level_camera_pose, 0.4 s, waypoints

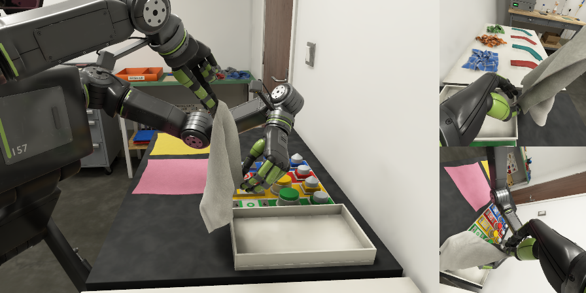R -22 155 604, 55 84 2, -4 0 100, 0, tips 14 39 126, 25 49 125, 7 52 127, -10 41 60, -21 41 54. L 49 334 602, -66 74 -12, -31 -12 94, 22, tips 15 -29 124, 23 -66 126, 6 -65 125, -10 -40 66, -21 -39 59. Base. Camera 494, -1 38 92, 100 2 0
R494539401555584502496500600000t500500500i500500500m500500500r500500500l500500500 L512583401434574488469488594022t500500500i500500500m500500500r500500500l500500500 B500500500

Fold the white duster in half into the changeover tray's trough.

R495539401554584502496500600000t501510497i498495498m499495498r500500499 L510586400434574488469488594022i500500499m501500500 B499500500
